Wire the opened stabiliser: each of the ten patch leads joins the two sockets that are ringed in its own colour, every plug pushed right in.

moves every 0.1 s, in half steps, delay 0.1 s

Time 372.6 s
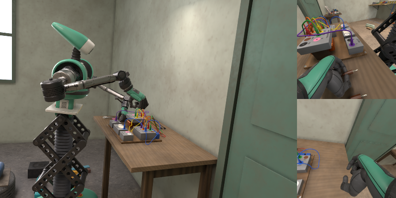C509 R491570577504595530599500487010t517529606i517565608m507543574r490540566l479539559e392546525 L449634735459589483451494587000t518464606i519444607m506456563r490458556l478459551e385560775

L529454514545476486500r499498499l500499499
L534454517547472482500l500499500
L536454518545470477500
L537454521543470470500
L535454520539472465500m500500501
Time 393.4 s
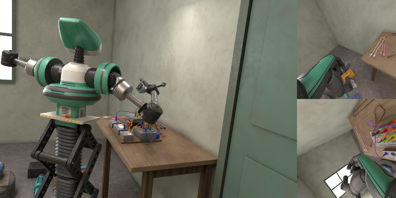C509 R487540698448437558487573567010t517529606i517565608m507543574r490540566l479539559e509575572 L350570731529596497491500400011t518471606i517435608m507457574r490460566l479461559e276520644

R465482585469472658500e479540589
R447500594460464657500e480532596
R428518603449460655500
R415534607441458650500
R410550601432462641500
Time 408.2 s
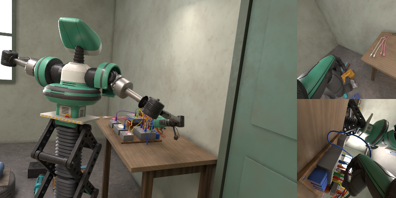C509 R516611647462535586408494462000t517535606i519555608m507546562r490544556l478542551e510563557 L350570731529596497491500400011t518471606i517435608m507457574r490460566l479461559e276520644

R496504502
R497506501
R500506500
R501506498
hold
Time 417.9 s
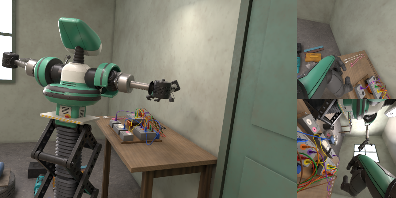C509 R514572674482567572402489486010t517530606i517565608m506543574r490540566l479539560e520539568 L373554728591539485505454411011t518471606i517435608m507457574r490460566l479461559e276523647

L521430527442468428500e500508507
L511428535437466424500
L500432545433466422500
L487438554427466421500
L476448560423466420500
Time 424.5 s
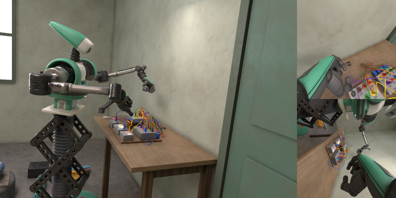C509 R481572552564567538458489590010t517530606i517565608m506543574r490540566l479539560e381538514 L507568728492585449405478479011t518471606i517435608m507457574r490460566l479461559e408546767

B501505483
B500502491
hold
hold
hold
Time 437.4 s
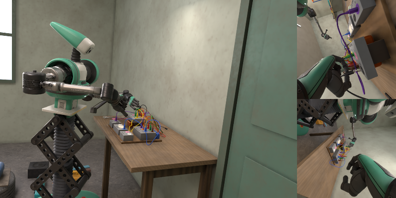C509 R476572548565567534463489592010t517530606i517565608m506543574r490540566l479539560e374538516 L494600717588537470531504595000t519465606i520444608m506455562r490456556l478458551e378585752

Lt502489494i502509494
hold
hold
hold
hold
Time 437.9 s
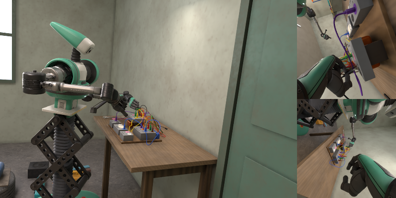C509 R476572548565567534463489592010t517530606i517565608m506543574r490540566l479539560e374538516 L494602717588537470531504595000t520465606i519444607m506455562r490456556l478458551e379585752

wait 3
L498496506
L498492515
L498492525
L497494531
L498498522e498494506
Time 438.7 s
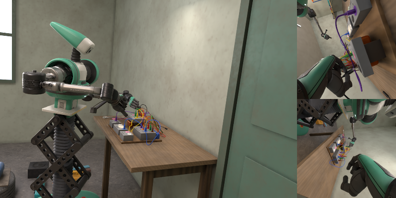C509 R476572548565567534463489592010t517530606i517565608m506543574r490540566l479539560e374538516 L494601721588537470531504595000t520465606i519444608m506455562r490456556l478458551e378585752

Le498496503
L500502500
hold
Lt500489494i502510494
hold
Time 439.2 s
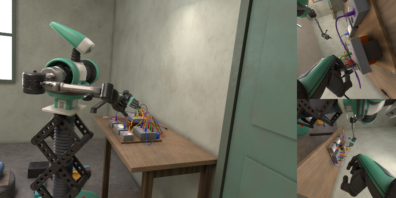C509 R476572548565567534463489592010t517530606i517565608m506543574r490540566l479539560e374538516 L493601723588537470531504595000t520465606i519444608m506455562r490456556l478458551e378584753

hold
hold
hold
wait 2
L498502499
L496506500
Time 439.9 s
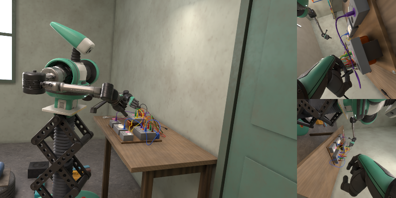C509 R476572548565567534463489592010t517530606i517565608m506543574r490540566l479539560e374538516 L493601723588537470531504595000t519465606i519444608m506455562r490456556l478458551e378584753

L496508500
L498508499
L498508499
L498506499
Lt501487493i503513492r500501500
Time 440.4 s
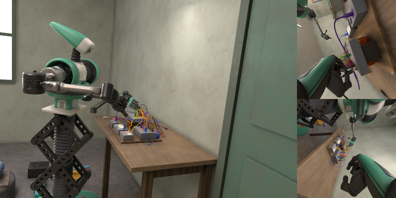C509 R476572548565567534463489592010t517530606i517565608m506543574r490540566l479539560e374538516 L493602723588537470531504595000t519465606i519444608m506455562r490456556l478458551e378585752

Lt501484491i503515489
Lt502482490i504517488
Lt503480488i505519486
Lt503478485i505521483
Lt503477484i505522482
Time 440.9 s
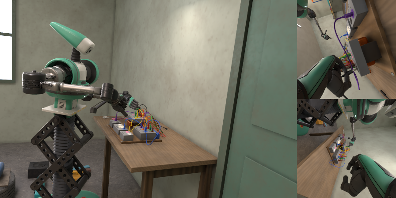C509 R476572548565567534463489592010t517530606i517565608m506543574r490540566l479539560e374538516 L493602722588537470531504595000t518464606i519444608m506455562r490457556l478458551e378585752

hold
L500498500t503477485
L502494501
Lt503479486i505521483
Lt503483489i504518487m500500499r499499499
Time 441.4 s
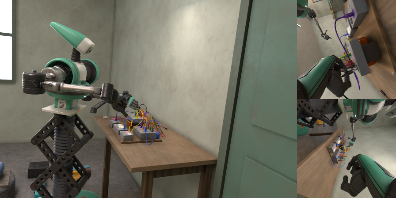C509 R476572548565567534463489592010t517530606i517565608m506543574r490540566l479539560e374538516 L493602723588537470531504595000t518464606i519444608m506455562r490457556l478458551e378585752

L500498500t502487492i503514490m500500498r499499498l500499499
Lt501490495i503511493m500500499l500500499
Lr500500499
Lm500500501r500500501l500501501
hold
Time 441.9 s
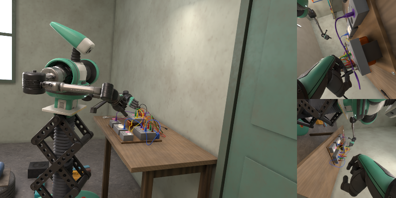C509 R476572548565567534463489592010t517530606i517565608m506543574r490540566l479539560e374538516 L493601723588537470531504595000t519465606i519444608m506454561r490456554l478458550e378585752

hold
hold
L497498498
L496496495
L498498496
L500502500
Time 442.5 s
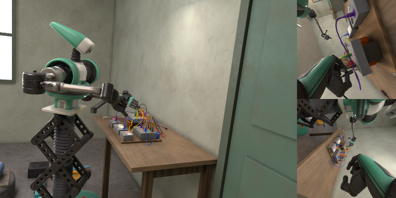C509 R476572548565567534463489592010t517530606i517565608m506543574r490540566l479539560e374538516 L492601722588537470531504595000t519465606i519444608m506455562r490456556l477458551e377585752

hold
L500500500
hold
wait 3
L500504500
L500506500
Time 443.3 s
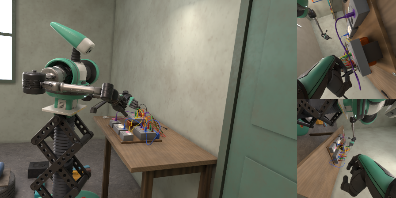C509 R476572548565567534463489592010t517530606i517565608m506543574r490540566l479539560e374538516 L492601722588537470531504595000t519465606i519444608m506455562r490456556l477458551e377585752

L498508499
L498506499
hold
hold
hold
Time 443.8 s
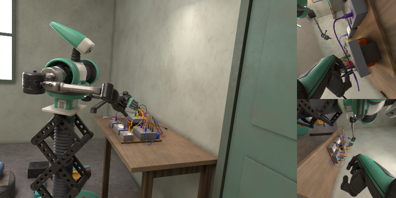C509 R476572548565567534463489592010t517530606i517565608m506543574r490540566l479539560e374538516 L492603722588537470531504595000t519465606i519444608m506455562r490456556l477458551e377585751

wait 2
L498506499
L498514499
L497520501e498500499
L499520502t501489494i503512491m500500501l501500500
L501522503t501486492i503514489
L502524501t502484491i504517487
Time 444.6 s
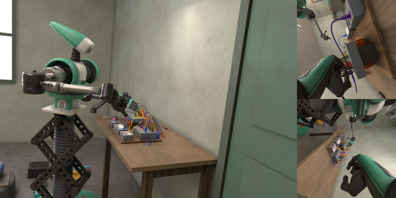C509 R476572548566567534463489592010t517530606i517565608m506543574r490540566l479539560e374538516 L492605722588536470531504595000t517464606i519444608m506455562r490456556l477458551e377586751

L503526502t503482490i504519486
L502526504t504480488i505521483
L502530504t505477485i505523482
L502536504
hold
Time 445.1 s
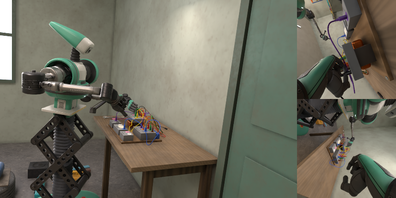C509 R475572548566567534463489592010t517530606i517565608m506543574r490540566l479539560e374538516 L492608722588536470531504595000t514463604i518443608m506454563r490456556l478458551e377587750

hold
L502518501
L503510499
L503508499i506525481
hold
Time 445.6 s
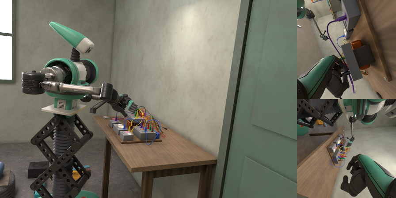C509 R475572548566567534463489592010t517530606i517565608m506543574r490540566l479539560e374538516 L492609722588537470531504595000t513463604i519443609m506454563r490456556l478458551e377587750

hold
L502500501500500500500
hold
Lt507477484i506525480
hold
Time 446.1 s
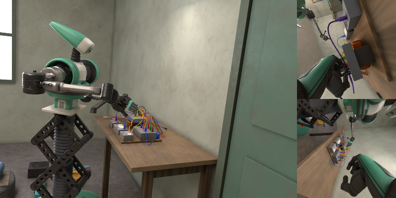C509 R476572548565567534463489592010t517530606i517565608m506543574r490540566l479539560e374538516 L492608722588537469531504595000t514463605i518443609m506454563r490456556l478458551e377587750

L500500500
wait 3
Lt507476484
Lt506479487i505522483m500501501r500501501l500500501
Lt505491496i502510492m500501505r500502504l501502503
Lt504503501i500496497m500502510r500502506l501503505
Lt503508503i499492499r500502505l501502507
Lt503509503i499491499
